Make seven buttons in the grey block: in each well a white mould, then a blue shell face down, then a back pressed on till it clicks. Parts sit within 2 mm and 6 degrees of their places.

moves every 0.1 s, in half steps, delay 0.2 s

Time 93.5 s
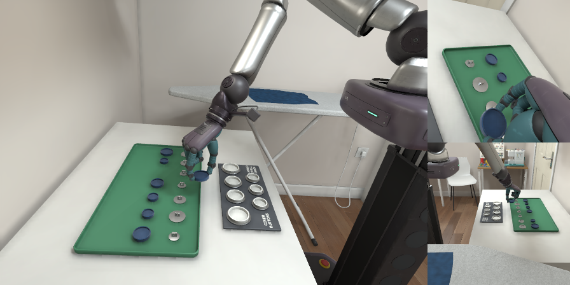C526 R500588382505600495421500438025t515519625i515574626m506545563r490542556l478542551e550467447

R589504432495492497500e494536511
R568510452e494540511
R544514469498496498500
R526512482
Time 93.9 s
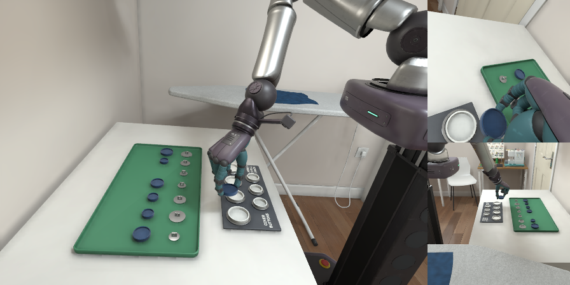C526 R517588368507599492425500434025t515519625i515574626m506545563r490543556l478542551e550470448

R513508490
hold
hold
hold
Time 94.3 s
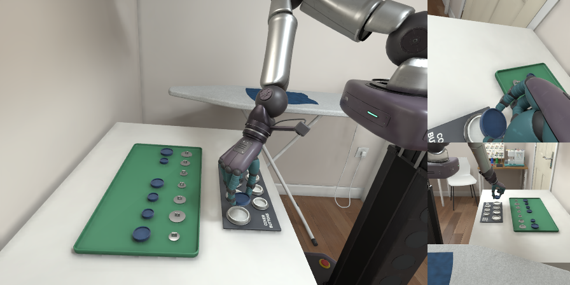C526 R522590364508599491426500433025t515519625i515574626m506545563r490543556l478542551e549475449

R502522502
R502544502
R502554502
R502546502
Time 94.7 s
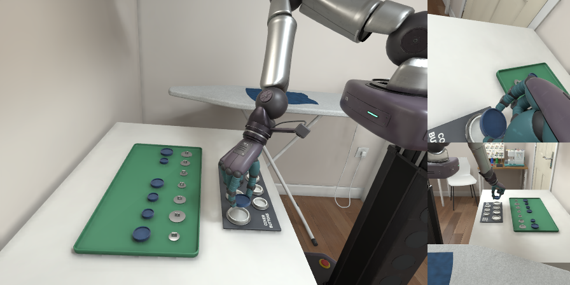C526 R522593364508599491426500433025t515519625i515574626m506545563r490543556l478542551e548478450

R502532502
R502518502
R500510502
hold
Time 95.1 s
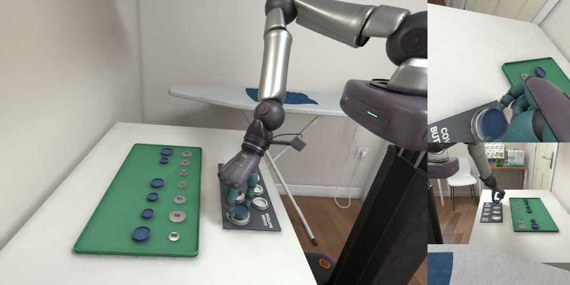C526 R523599364508599491426500433025t515519625i515574626m506545563r490543556l478542551e548485451

R500502500
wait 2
R502500500503500504500t500505499i500495499
R504498499505500505500t500501500i500501500
R504492499t500498500i500502500
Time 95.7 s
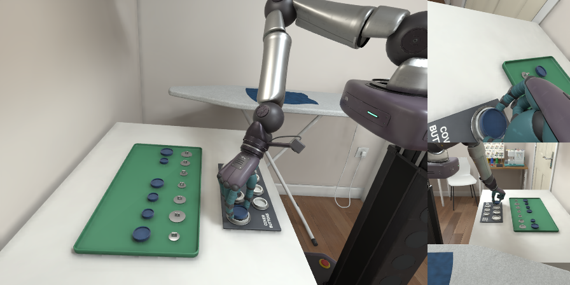C526 R522600365508599491426500433025t515519625i515574626m506545563r490543556l478542551e548486451

R500484500t500496500i500504500
R494474499502502502500t500494500i500506500m500499503r500499502l500499501
R484468498m500499507r500498506l501498505
R463464495502502502500t500498500i500503500m500498507r500499505l500498504
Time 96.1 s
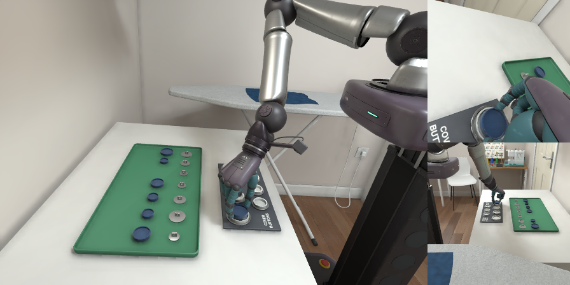C526 R522599365506600493426500433028t515517625i515576626m506545563r490543556l478542551e547485451

R439464495502504502500m500499507r500499503l501498504
R414468493503504504500m500500505r500500502l500499504e474448447
R396472491505506503500r500500502e469452438
R383478491505506503500m500501502r500500502l500500504e465460430
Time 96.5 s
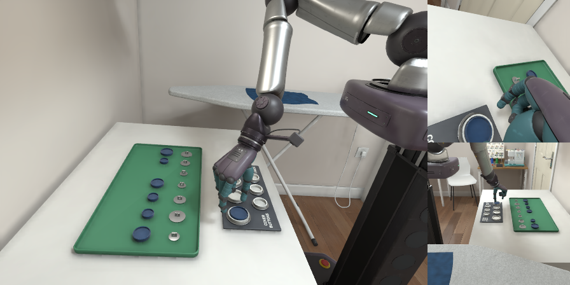C526 R517594364505600494425500434034t515513625i515581626m506543570r490541561l478540555e546478447

R379484492505506503500r500500502l501500502e462468423
R377492490503506506500r500500502e462476421
R379496490503506506500r500500502e461484417
R381504491505506505500r500500502e461494415
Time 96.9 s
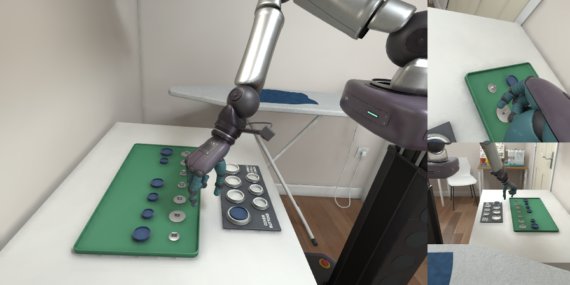C526 R499590363504600497423501436034t515513625i515581626m506544574r490541563l478539559e540470436

R385508491
R400516493505504503500
R420522494503504504500
R449522495
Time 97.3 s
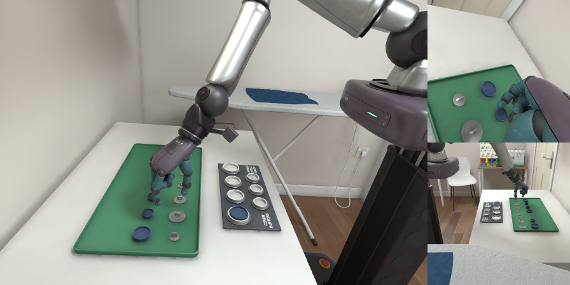C526 R477591362502600499421501439034t515513625i515581626m506544574r490541566l479539559e532469419

R471520498
R488514502
hold
hold
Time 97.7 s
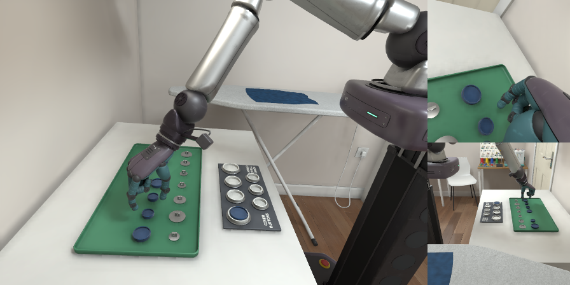C526 R468595361501600500420501440034t515513625i515581626m506544574r490541566l479539559e530472414

hold
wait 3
R502498502
hold
hold
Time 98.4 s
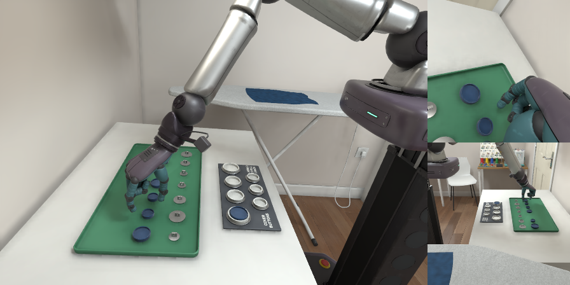C526 R468596361500600500420500440034t515513625i515581626m506544574r490541566l479539559e529474414

R502516502t500505500i500495500
R502534502
R502542502t500505500i500495500
R502536502t500504500i500495500
R502522502t500504500i500494500
Rt500504500i500494500
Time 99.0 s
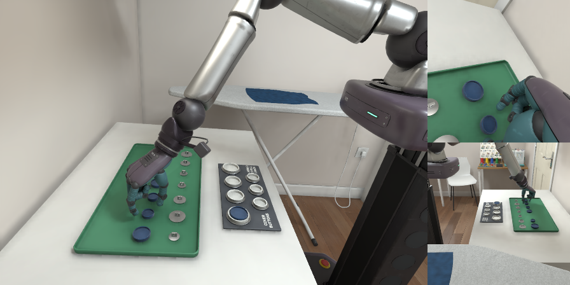C526 R468601361500600500420500440027t515518625i515576626m506544574r490541566l479539559e528479416

Rt500504500i500494500
Rt500505500i500494500
Rt500505500i500494500
Rt500505500i500494500
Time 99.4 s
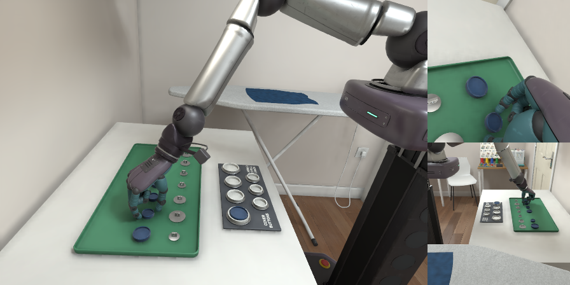C526 R468603362500600500420500440020t515522625i515570626m506544574r490541566l479539559e528481416

Rt500501500i500498500
R502500500t500505498i500494498
Rt501510498i502490497m500500497r500500497l500500498
Ri501491497l501500497
Rt501510498i501491498m500500497
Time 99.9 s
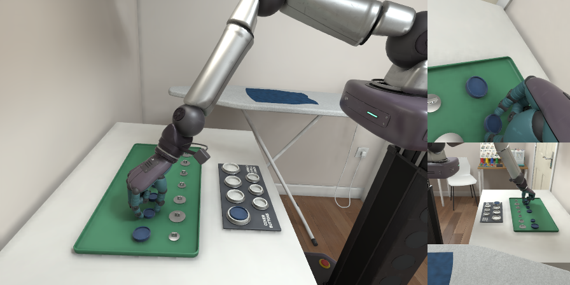C526 R468603361500600500420500440014t515525624i515565626m506544574r490541566l479539559e528481416

Rm500500497r500500497l501501497
Rm500500497
Rm500500497r500500497l500500498
R502492502m500500497r500500497l500500498
